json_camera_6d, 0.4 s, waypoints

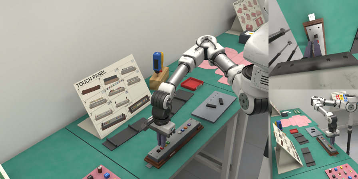R 118 231 1218, 7 85 52, -73 -31 61, 8. Base. Camera 919, -6 -85 -52
{"arm": {"position": [0.118, 0.231, 1.218], "rotation": [-0.681, 0.417, -0.601, -0.729, -0.312, 0.610], "gripper": 0.008}, "base": [0.000, 0.000, 0.000]}

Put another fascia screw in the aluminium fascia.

{"arm": {"position": [0.098, 0.260, 1.202], "rotation": [-0.682, 0.412, -0.605, -0.729, -0.313, 0.609], "gripper": 0.006}, "base": [0.000, 0.000, 0.000]}
